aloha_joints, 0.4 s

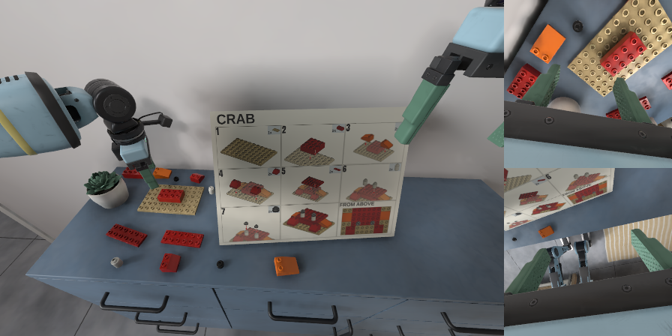R joints 155 48 -83 104 -63 112 -118, 458 -242 307, 0 0 -100, 0 -100 0, 110. L joints 137 47 -103 88 97 -83 -21, 595 296 73, 2 -2 -100, -88 -48 -1, 72. Torso joints 252. Base. Camera 243 4 437, 73 4 -68, 5 -100 0
[2.383, 0.814, -1.798, 1.534, 1.695, -1.451, -0.367, 0.66, 2.705, 0.834, -1.450, 1.810, -1.101, 1.947, -2.053, 1.00, 0.252, 0.000, 0.000, 0.000]

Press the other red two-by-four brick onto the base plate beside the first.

[2.389, 0.830, -1.829, 1.326, 1.709, -1.421, 0.034, 0.74, 2.707, 0.832, -1.449, 1.809, -1.099, 1.948, -2.052, 1.00, 0.251, 0.000, 0.000, 0.000]
